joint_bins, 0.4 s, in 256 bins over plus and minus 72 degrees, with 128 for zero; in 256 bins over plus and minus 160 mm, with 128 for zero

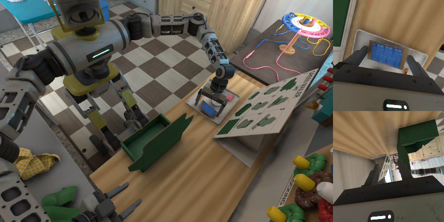R joints 91 45 -94 50 -29 83 -89, 570 -240 145, 4 84 -53, -100 4 -1, 50. L joints 96 53 -108 82 109 -68 -55, 513 276 21, 5 -27 -96, -98 -18 0, 110. Torso joints 270. Base. Camera 676 -243 687, -36 44 -82, 72 69 6

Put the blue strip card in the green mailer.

128 128 128 128 128 128 128 115 128 128 128 128 128 128 128 255 128 128 128 128
